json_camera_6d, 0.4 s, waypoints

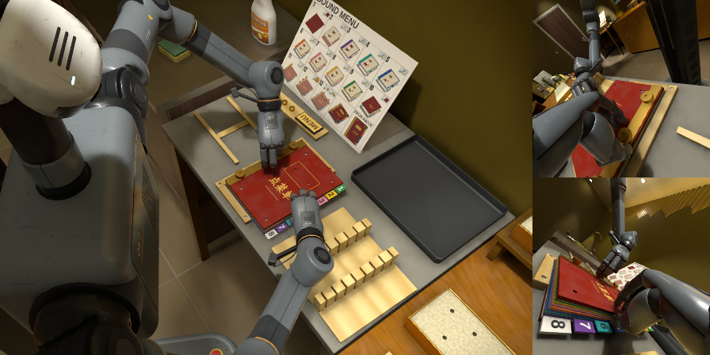R 81 78 1202, -1 -4 100, -3 -100 -4, 12, tips 16 32 124, 25 61 125, 6 61 124, -14 61 121. L 1 -59 1286, 1 61 79, -12 -79 60, 36, tips 13 -21 123, 26 -75 124, 6 -73 124, -13 -42 61. Base. Camera 1042, -1 -61 -79
{"right": {"position": [0.081, 0.078, 1.202], "rotation": [-1.000, 0.028, -0.009, -0.027, -0.999, -0.038], "gripper": 0.012, "thumb": [0.016, 0.032, 0.124], "index": [0.025, 0.061, 0.125], "middle": [0.006, 0.061, 0.124], "ring": [-0.014, 0.061, 0.121]}, "left": {"position": [0.001, -0.059, 1.286], "rotation": [-0.992, 0.106, -0.062, -0.122, -0.788, 0.604], "gripper": 0.036, "thumb": [0.013, -0.021, 0.123], "index": [0.026, -0.075, 0.124], "middle": [0.006, -0.073, 0.124], "ring": [-0.013, -0.042, 0.061]}, "base": [0.000, 0.000, 0.000]}

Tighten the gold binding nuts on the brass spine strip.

{"right": {"position": [0.081, 0.078, 1.203], "rotation": [-1.000, 0.028, -0.009, -0.027, -0.999, -0.039], "gripper": 0.010, "thumb": [0.018, 0.034, 0.124], "index": [0.025, 0.062, 0.125], "middle": [0.006, 0.059, 0.124], "ring": [-0.013, 0.061, 0.121]}, "left": {"position": [0.004, -0.061, 1.283], "rotation": [-0.766, 0.516, -0.384, -0.643, -0.601, 0.474], "gripper": 0.036, "thumb": [0.017, -0.020, 0.123], "index": [0.026, -0.074, 0.124], "middle": [0.006, -0.075, 0.124], "ring": [-0.013, -0.041, 0.066]}, "base": [0.000, 0.000, 0.000]}
